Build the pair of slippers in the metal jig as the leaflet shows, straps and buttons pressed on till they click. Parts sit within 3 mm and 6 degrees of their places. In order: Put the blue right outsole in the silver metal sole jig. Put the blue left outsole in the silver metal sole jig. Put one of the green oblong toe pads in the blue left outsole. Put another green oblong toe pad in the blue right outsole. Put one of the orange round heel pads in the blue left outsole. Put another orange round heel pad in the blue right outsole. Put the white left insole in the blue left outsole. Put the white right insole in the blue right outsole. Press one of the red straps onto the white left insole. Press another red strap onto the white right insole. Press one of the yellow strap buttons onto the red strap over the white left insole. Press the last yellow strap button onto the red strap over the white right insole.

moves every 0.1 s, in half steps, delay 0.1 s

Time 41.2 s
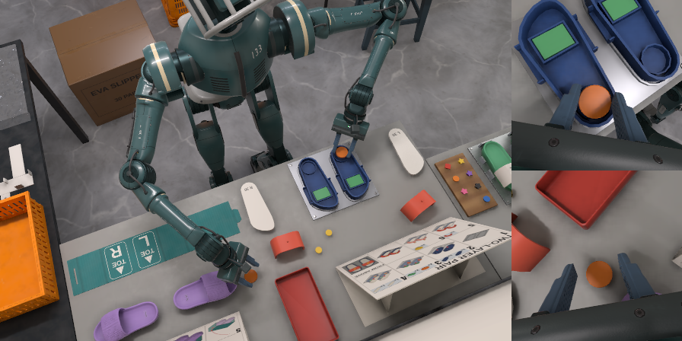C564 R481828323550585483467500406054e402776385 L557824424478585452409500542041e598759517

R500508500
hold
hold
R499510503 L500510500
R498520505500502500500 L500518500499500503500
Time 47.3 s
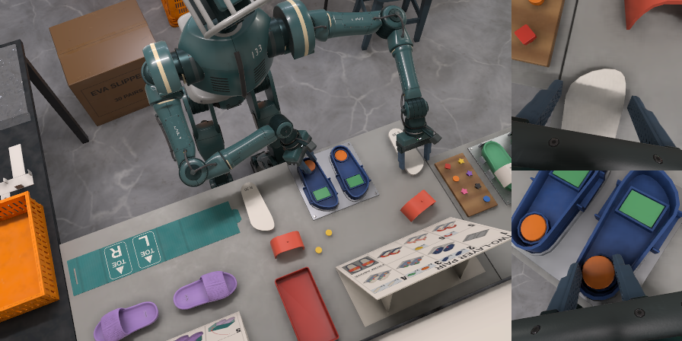C564 R532828414547585478457500410041e440787393 L621833416516588455406500466085e598765512

R500500500500500500510 L500500500500500500483
R500500500500500500506
hold
hold
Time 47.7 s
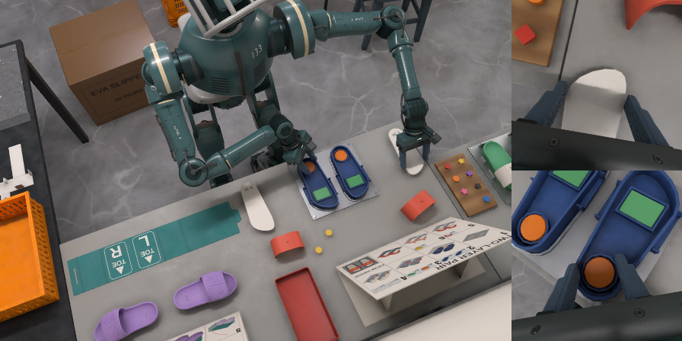C564 R532828414547585478457500410047e440787393 L621833416516588455406500466074e598765512

hold
hold
R500480500500500500538 L500482500
R496460495500502500500 L497462499
R476452474501512502500 L482446491
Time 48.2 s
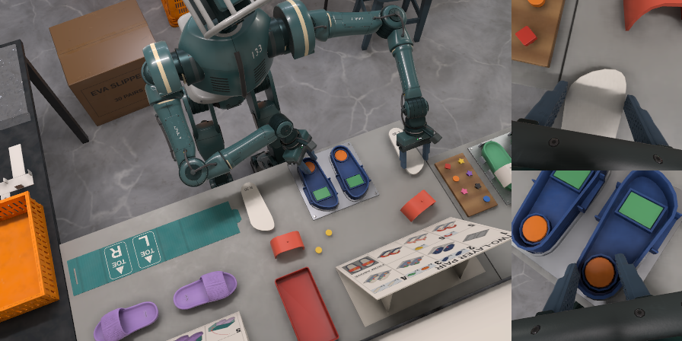C564 R532824414547585477457500410056e440785392 L621829416516588455406500466073e598763513

R452460451501524502500 L458446483
R433474428501532502500 L434458474500498500500
R426490420503538503500 L415474468e503508478
R426500420503540503500 L407484464
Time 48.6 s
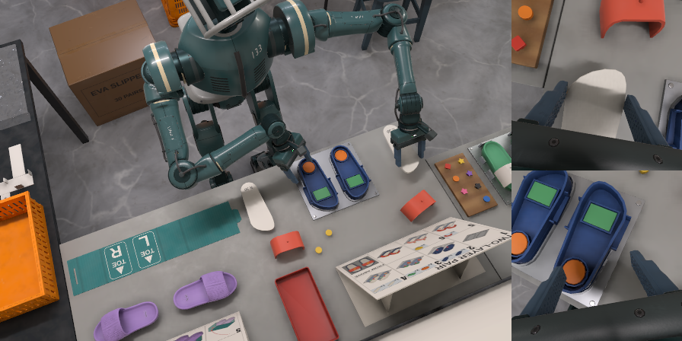C564 R520818401540586469439500421085e430782388 L608820411516588455406500466073e599763511

R427504423503540503500 L407488464
R429506423503540503500e444492490 L406492465501500502500
R429506423503540503500 L405496463
R426508420501540504500 L405498463
